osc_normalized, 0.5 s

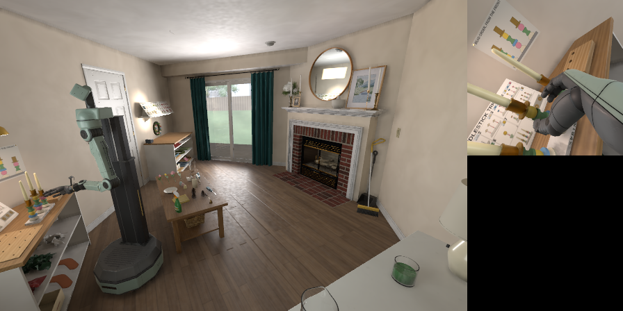R 174 -475 153, 87 -48 -9, -49 -85 -22, 56, tips 20 19 148, 30 94 150, 8 93 150, -13 48 80. Base. Camera 1353 1292 853, -94 -16 -29, -15 99 -4

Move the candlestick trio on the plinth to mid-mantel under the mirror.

[0.177, -0.092, -0.004, 0.000, 0.000, 0.000, 0.04, 0.000, 0.000, 0.000, 0.000, 0.000, 0.000, 0.000, 0.000, 0.000, 0.000, 0.000, 0.000, 0.000, 0.000, 0.000]
